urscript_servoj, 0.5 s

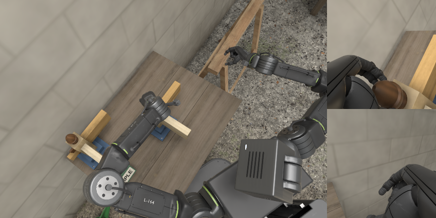R joints 31 79 -28 128 46 -54 95, 522 -290 237, 42 49 -77, 85 -51 14, 23, tips 12 15 104, 13 64 105, 6 37 62, -8 33 55, -18 33 50. L joints 134 39 -124 120 81 -60 78, 496 119 268, -2 -1 -100, -100 6 2, 41, tips 12 -12 104, 20 -66 105, 5 -65 105, -8 -36 47, -18 -35 43. Torso joints 677. Base. Camera 142 232 1147, 33 -15 -93, -53 -85 -6
servoj([0.5481, 1.3861, -0.4864, 2.2282, 0.8043, -0.9365, 1.6593]) # right
rq_move(182) # right
set_thumb([0.012, 0.015, 0.104]) # right
set_index([0.013, 0.064, 0.105]) # right
set_middle([0.006, 0.037, 0.062]) # right
set_ring([-0.008, 0.033, 0.055]) # right
set_little([-0.018, 0.033, 0.050]) # right
servoj([2.3410, 0.6886, -2.1635, 2.0927, 1.4127, -1.0395, 1.3666]) # left
rq_move(124) # left
set_thumb([0.012, -0.012, 0.104]) # left
set_index([0.020, -0.066, 0.105]) # left
set_middle([0.005, -0.065, 0.105]) # left
set_ring([-0.008, -0.036, 0.047]) # left
set_little([-0.018, -0.035, 0.043]) # left
set_torso([0.677])
set_base([0.000, 0.000, 0.0000])

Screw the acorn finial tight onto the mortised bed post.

servoj([0.5505, 1.3844, -0.4860, 2.2284, 0.8058, -0.9394, 1.6577]) # right
set_thumb([0.012, 0.015, 0.105]) # right
set_little([-0.018, 0.033, 0.049]) # right
servoj([2.4739, 0.1838, -2.3804, 1.8251, 1.8780, -1.3648, 2.2573]) # left
rq_move(125) # left
set_thumb([0.012, -0.013, 0.104]) # left
set_middle([0.006, -0.066, 0.105]) # left
set_ring([-0.008, -0.035, 0.052]) # left
set_little([-0.018, -0.033, 0.047]) # left
